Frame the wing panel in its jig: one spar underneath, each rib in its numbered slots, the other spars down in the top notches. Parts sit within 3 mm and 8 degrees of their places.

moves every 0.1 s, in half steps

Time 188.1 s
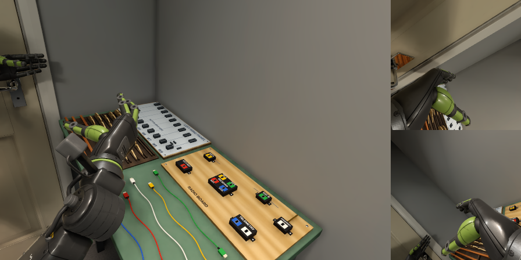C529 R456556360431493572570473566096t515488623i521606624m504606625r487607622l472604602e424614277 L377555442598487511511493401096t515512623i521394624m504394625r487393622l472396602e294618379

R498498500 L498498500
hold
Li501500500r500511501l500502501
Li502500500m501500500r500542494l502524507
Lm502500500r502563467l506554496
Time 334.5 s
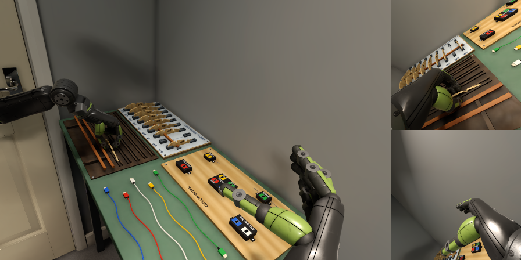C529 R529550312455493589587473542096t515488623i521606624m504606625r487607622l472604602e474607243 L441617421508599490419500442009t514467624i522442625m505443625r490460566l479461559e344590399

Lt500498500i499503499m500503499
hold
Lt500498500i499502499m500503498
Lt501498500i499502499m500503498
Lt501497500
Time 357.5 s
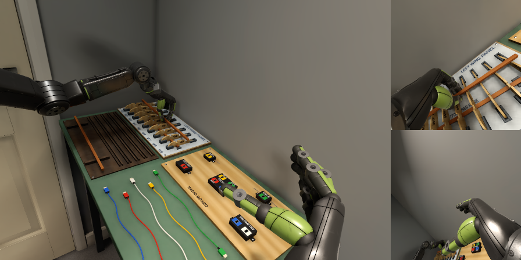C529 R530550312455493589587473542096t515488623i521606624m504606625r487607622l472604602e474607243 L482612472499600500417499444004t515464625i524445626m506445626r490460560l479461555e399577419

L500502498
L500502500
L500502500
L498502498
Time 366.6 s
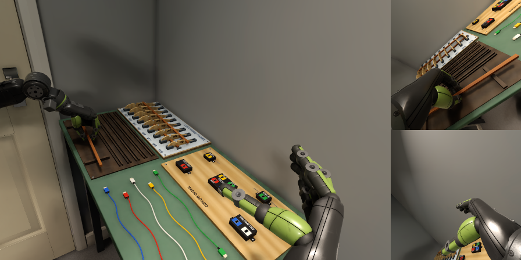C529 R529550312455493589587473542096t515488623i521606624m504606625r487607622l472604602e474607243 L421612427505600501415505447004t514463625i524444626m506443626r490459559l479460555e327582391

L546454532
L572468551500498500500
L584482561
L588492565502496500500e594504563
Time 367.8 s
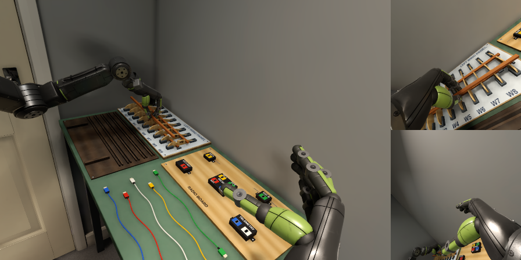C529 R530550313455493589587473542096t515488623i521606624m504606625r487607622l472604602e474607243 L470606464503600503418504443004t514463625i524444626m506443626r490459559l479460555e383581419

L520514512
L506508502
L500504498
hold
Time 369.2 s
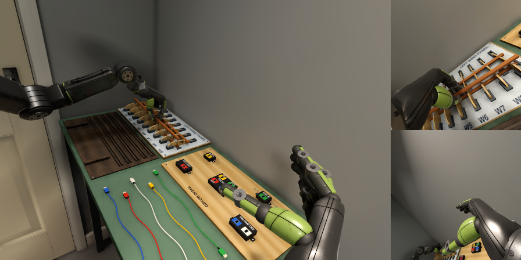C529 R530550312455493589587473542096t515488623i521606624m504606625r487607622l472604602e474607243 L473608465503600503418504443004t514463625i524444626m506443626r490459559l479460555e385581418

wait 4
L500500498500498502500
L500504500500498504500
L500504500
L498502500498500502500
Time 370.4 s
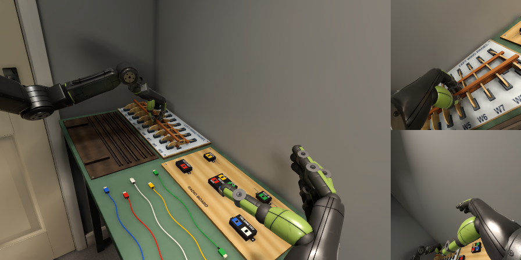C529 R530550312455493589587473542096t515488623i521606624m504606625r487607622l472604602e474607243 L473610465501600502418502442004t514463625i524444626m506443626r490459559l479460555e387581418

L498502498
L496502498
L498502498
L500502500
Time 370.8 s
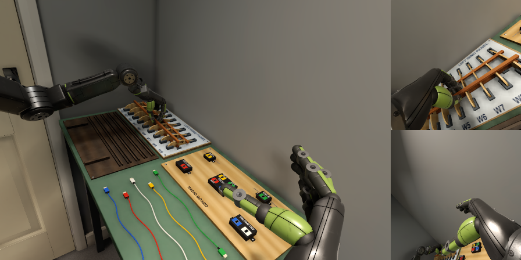C529 R530550312455493589587473542096t515488623i521606624m504606625r487607622l472604602e474607243 L473611465501600502418502442004t514463625i524444626m506443626r490459559l479460555e386582418

L500504500
L498504498
L498504498
hold
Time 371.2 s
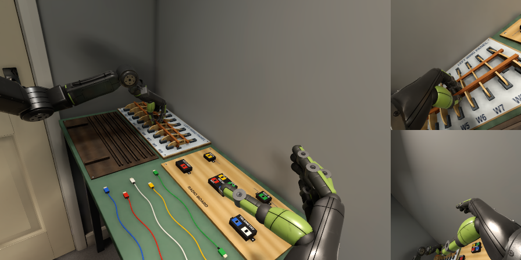C529 R530550312455493589587473542096t515488623i521606624m504606625r487607622l472604602e474607243 L473613465501600502418502442004t514463625i524444626m506443626r490459559l479460555e386582418

hold
L498498498
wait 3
Lt501496499i500502499m500502499
Lt500501500i500501500m500501500
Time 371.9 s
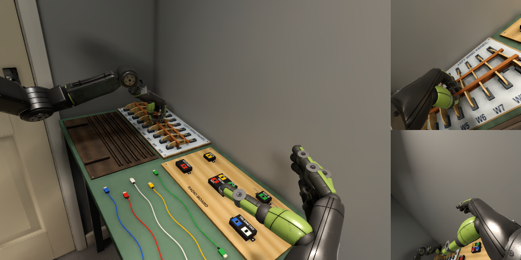C529 R530550312455493589587473542096t515488623i521606624m504606625r487607622l472604602e474607243 L473613465501600502418502442004t514463625i524443626m506443626r490459559l479460555e386582418

Lt500502500i500498500m500498500
Lt500504500i500496500m500495500
Lt500509499i500490499m500489499r500500502l500500501
Lt501515500i500485500m500486500r500501503l500500502
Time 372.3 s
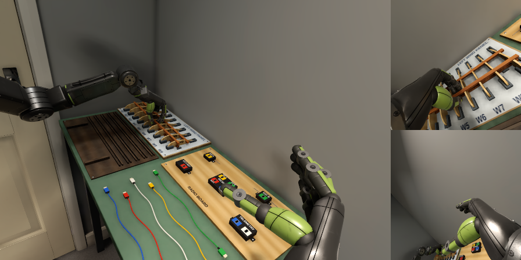C529 R530550312455493589587473542096t515488623i521606624m504606625r487607622l472604602e474607243 L473613465501600502418502442014t514468625i524439626m506438626r490460560l479460555e386582418

Lt501511500l500501504
Li499494500m500495500r500500502l500501503
Lr500500502
Lr500500502l500500501
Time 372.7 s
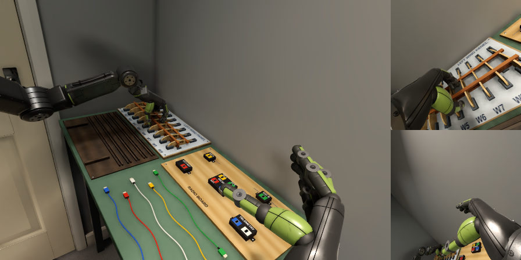C529 R530550312455493589587473542096t515488623i521606624m504606625r487607622l472604602e474607243 L473613465501600502418502442036t515479625i523427625m506428625r490460564l479461559e386582418

Lr500500502
hold
Lr500500502
L500496498
L500490498
L498484498
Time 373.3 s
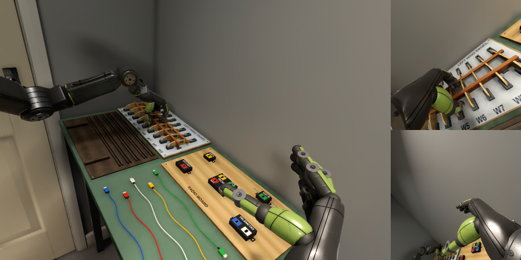C529 R530550312455493589587473542096t515488623i521606624m504606625r487607622l472604602e474607243 L473612465501600502418502442036t515479625i523427625m506428625r490460566l479461559e387582418

L496470498
L496454500502500498500
L480444500504500494500
L454440498508500488500
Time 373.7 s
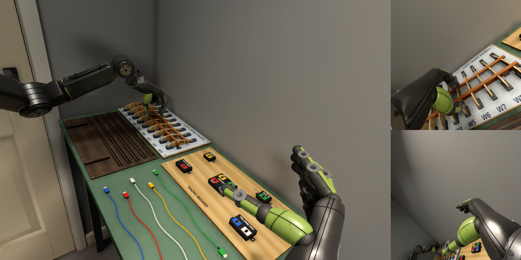C529 R530550312455493589587473542096t515488623i521606624m504606625r487607622l472604602e474607243 L470602465504600505418506442036t515479625i523427625m506428625r490460566l479461559e385580419

L430446497512500484500
L416456499514500480500
L412464499516500476500
L410468497516500476500
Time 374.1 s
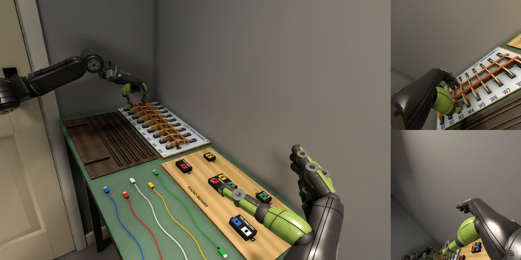C529 R529550312455493589587473542096t515488623i521606624m504606625r487607622l472604602e474607243 L452593466520597517421526444036t515479625i523427625m506428625r490460566l479461559e361579417

L410472497516500476500e392500453
L410476497516500476500e406516435
L408480497516500476500e417522425
L406480497516500476500e427524419
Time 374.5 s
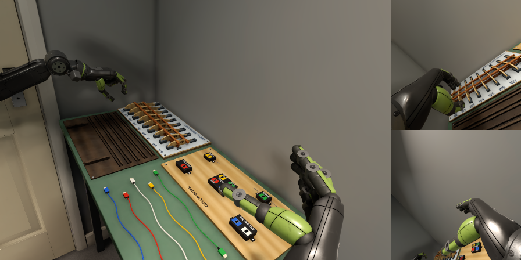C529 R529550313455493589587473542096t515488623i521606624m504606625r487607622l472604602e474607243 L433587466538588529428547449036t515479625i523427625m506428625r490460566l479461559e339581404

L408482499516500478500
L416484499514500480500
L430486499512498482500
L448488502510498486500
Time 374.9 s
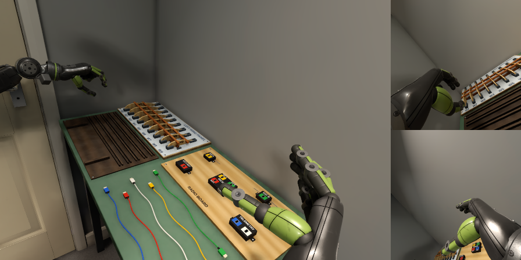C529 R529550312455493589587473542096t515488623i521606624m504606625r487607622l472604602e474607243 L416583466550578538437563455036t515479625i523427625m506428625r490460566l479461559e328585388

L466494502506500492500
L482498500502500496500
L492498500502500498500
hold
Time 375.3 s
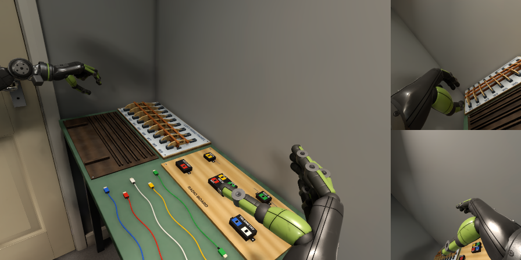C529 R529550312455493589587473542096t515488623i521606624m504606625r487607622l472604602e474607243 L413582466553575540439566457036t515479625i523427625m506428625r490460566l479461559e326586384

hold
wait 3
L502500498
hold
L502498498
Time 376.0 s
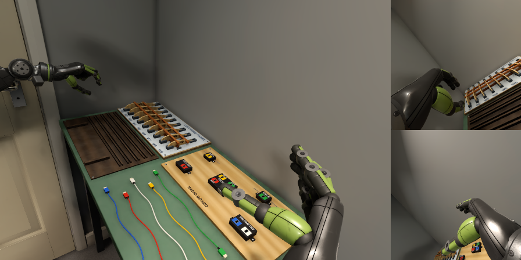C529 R529550312455493589587473542096t515488623i521606624m504606625r487607622l472604602e474607243 L413582466553575540438566457036t515479625i523427625m506428625r490460566l479461559e326586383

hold
hold
hold
hold
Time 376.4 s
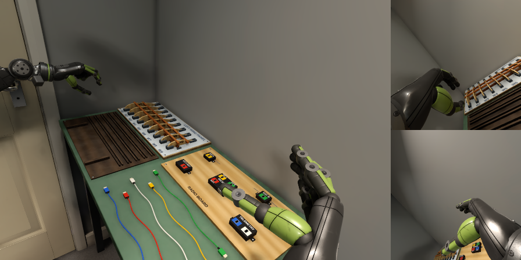C529 R529550312455493589587473542096t515488623i521606624m504606625r487607622l472604602e474607243 L413582466553575540438566457036t515479625i523427625m506428625r490460566l479461559e326586384

hold
hold
hold
hold
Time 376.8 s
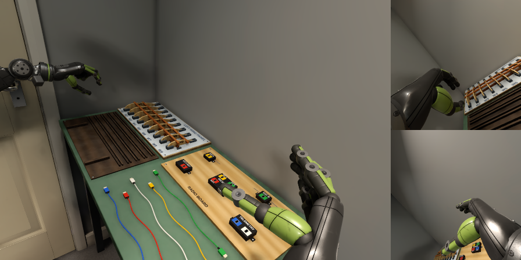C529 R529550312455493589587473542096t515488623i521606624m504606625r487607622l472604602e474607243 L413582466553575540438566457036t515479625i523427625m506428625r490460566l479461559e326586384

done
